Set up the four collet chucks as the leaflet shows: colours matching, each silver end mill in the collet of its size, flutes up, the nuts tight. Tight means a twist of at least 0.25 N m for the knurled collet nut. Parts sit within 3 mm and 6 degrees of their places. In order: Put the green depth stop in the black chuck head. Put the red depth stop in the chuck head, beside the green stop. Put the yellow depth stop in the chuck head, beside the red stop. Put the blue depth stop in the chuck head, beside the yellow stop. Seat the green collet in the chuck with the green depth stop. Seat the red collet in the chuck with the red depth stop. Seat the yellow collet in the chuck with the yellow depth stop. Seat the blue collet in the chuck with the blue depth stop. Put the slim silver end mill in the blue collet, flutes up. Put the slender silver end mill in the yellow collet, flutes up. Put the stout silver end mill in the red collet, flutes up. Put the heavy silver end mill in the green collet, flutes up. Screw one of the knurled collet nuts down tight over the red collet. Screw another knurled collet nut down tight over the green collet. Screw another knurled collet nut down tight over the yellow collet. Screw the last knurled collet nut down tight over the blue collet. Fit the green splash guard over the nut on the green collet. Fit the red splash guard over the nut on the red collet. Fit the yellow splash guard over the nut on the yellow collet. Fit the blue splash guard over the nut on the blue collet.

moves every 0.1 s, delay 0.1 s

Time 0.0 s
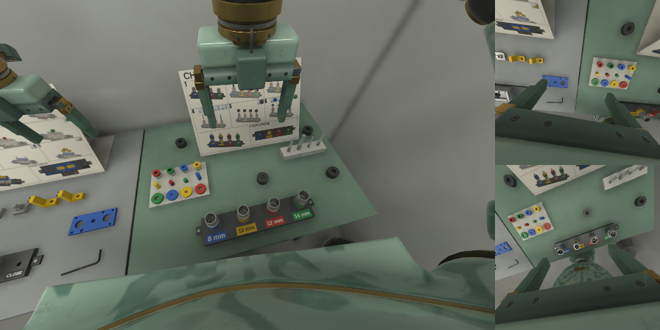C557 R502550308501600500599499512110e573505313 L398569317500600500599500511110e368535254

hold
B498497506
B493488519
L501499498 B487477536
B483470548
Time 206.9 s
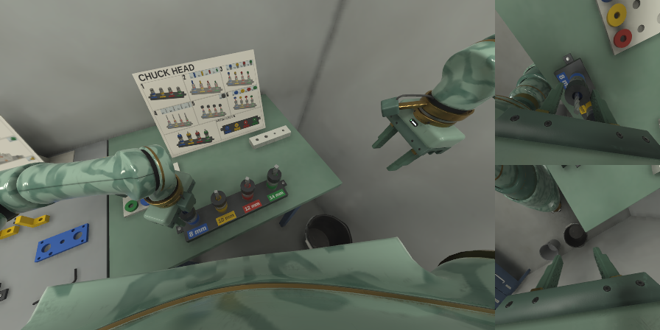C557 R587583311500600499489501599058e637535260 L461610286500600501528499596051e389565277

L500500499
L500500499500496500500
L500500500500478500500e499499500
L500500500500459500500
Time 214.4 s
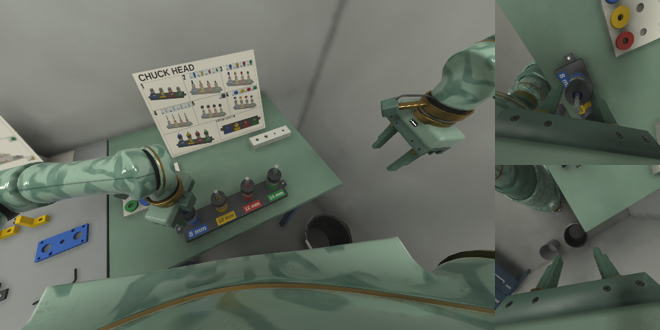C557 R587583311500600499489501599058e637535260 L461610286500600500514500599051e389564278

L500499499501446500500
L500499499500447499500
L500500500500446499500
L500500500500446500500
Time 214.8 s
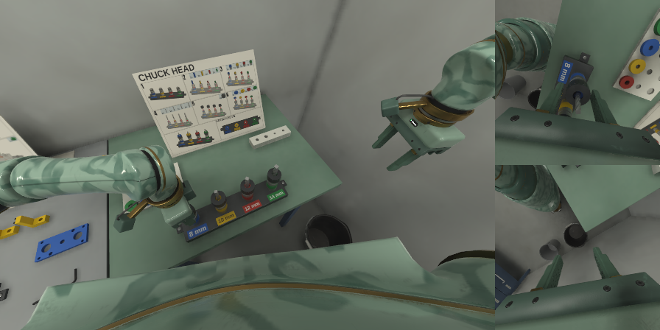C557 R587583311500600499489501599058e637535260 L461610285501600500438500579051e389560279

L500499500500446500500e500493503
L500499500500446500500
L500500499500447500500
L500500499500447500500
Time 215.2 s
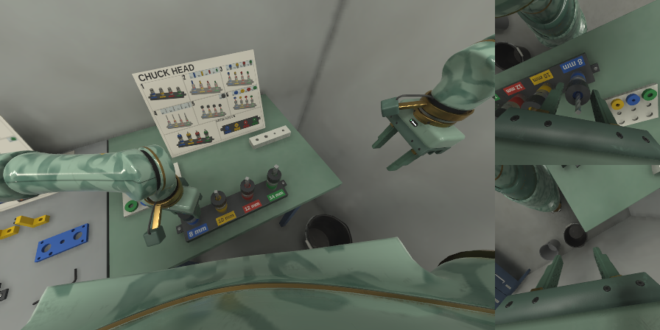C557 R587583311500600499489501599058e637535260 L461610286501600501400500509051e388556280

L500499500500447500500
L500499500500447500500
L500500500500446500500e499495502
L500499500500446499500
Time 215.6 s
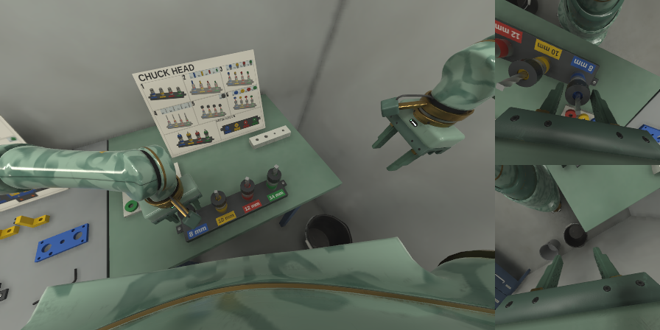C557 R587583311500600499489501599058e637535260 L461610285500600501424501435051e388552282

L500499499499446499500
L500500499499446500500
L500500500500447500500
L500499500500447500500
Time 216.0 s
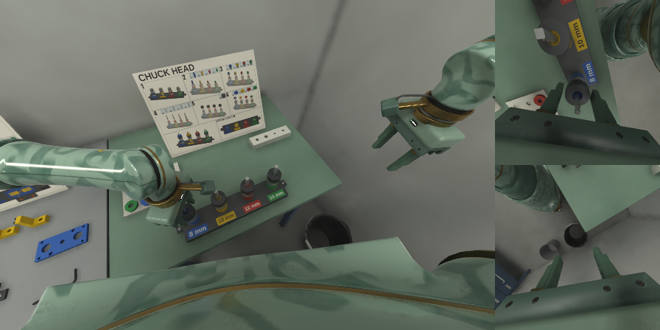C557 R587583311500600499489501599058e637535260 L461610285501600500495500400051e388549283

L500499499500446500500
L500500500500446500500e501495502
L500500500500446500500
L500499500499447499500
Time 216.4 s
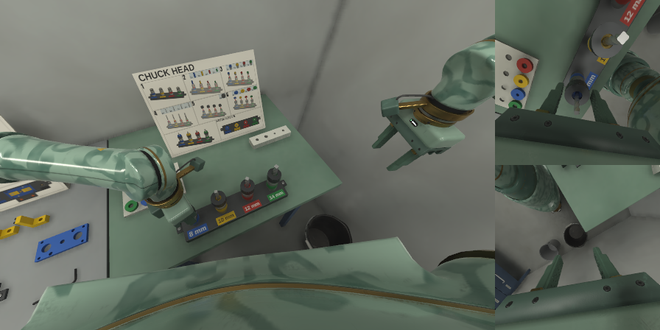C557 R587583311500600499489501599058e637535260 L461610285500600501569500427051e389546284

L500499500499447499500
L500500500500450500500
L500500499500469500500
L500501499500488500500
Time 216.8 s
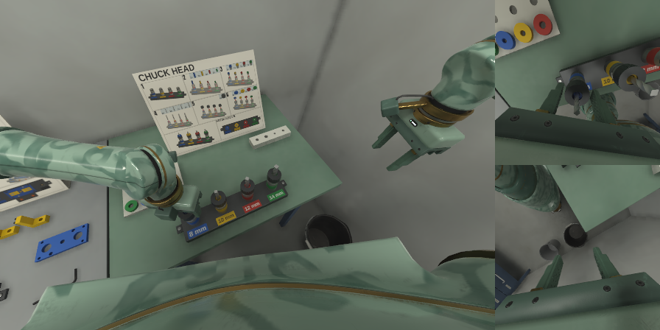C557 R587583311500600499489501599058e637535260 L461610286501600500600499496051e389542285

hold
hold
L500499500500501500480
hold
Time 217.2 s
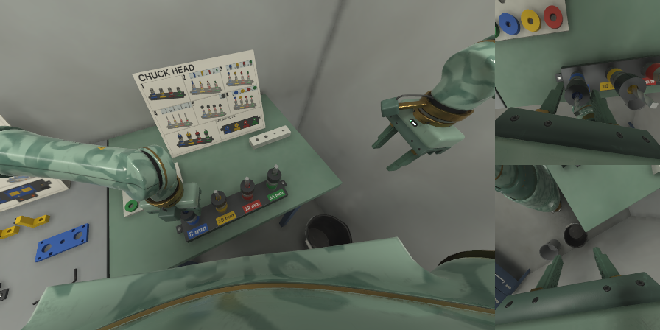C557 R587583311500600499489501599058e637535260 L461610285500600500600500507051e389542285

hold
hold
L501499500500504500500
L500499500500522500500e499506498
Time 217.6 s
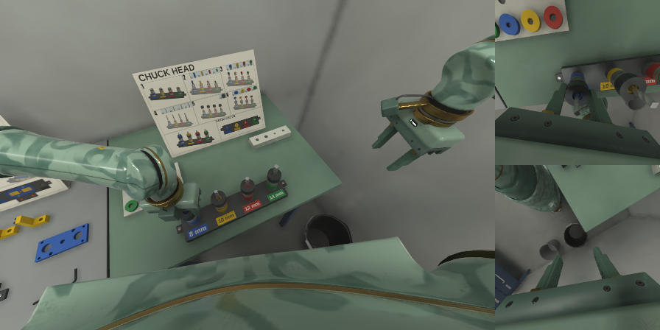C557 R587583311500600499489501599058e637535260 L461610286500600500600500506040e389542285

L500499500500542500500
L500499500500553500500
L500499500500554500500
L500499500500553500500
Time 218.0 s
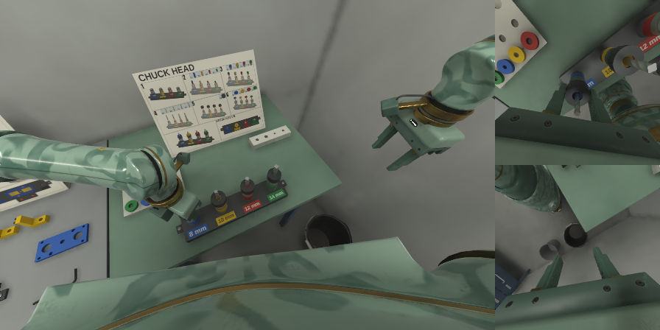C557 R587583311500600499489501599058e637535260 L461610286500600500584500446040e389545284

L500499500500553500500
L500499500500554500500e499509497
L500499500500554500500
L500499500500553500500
